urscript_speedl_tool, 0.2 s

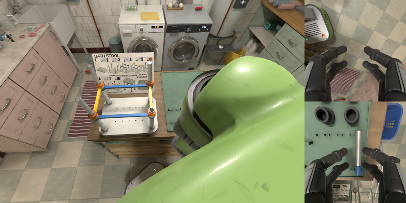R 462 700 442, -1 100 0, 100 1 8, 30, tips 18 -23 147, 18 23 147, -18 22 147, -18 -23 147. L -531 636 -348, 0 100 0, -90 0 -43, 34, tips 18 25 146, 18 -25 146, -18 -25 147, -18 25 147. Base. Head -40 57. Camera 799, 0 84 54, 100 0 0

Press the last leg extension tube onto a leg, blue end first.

speedl(in_tool([-0.010, 0.027, 0.011, -0.03, 0.01, 0.07]), a=5) # right
rq_move(195) # right
set_thumb([0.000, 0.000, 0.000]) # right
set_index([0.000, 0.000, 0.000]) # right
set_middle([0.000, 0.000, 0.000]) # right
set_ring([0.000, 0.000, 0.000]) # right
speedl(in_tool([0.000, 0.000, 0.000, 0.00, 0.00, 0.00]), a=5) # left
rq_move(185) # left
set_thumb([0.000, 0.000, 0.000]) # left
set_index([0.000, 0.000, 0.000]) # left
set_middle([0.000, 0.000, 0.000]) # left
set_ring([0.000, 0.000, 0.000]) # left
set_base([0.000, 0.000, 0.00])
set_head([0.00, 0.00])
